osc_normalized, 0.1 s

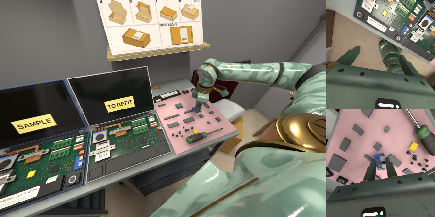R 367 -427 65, 1 0 -100, -63 78 0, 27. L 401 284 272, 0 0 -100, 0 -100 0, 110. Base. Head -36 46. Camera 151 -47 477, 56 -41 -72, -59 -81 0

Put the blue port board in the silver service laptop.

[0.001, 0.096, 0.002, -0.004, -0.002, 0.248, 0.71, 0.000, 0.000, 0.000, 0.000, 0.000, 0.000, -1.00, 0.000, 0.000, 0.000, 0.000, 0.000]
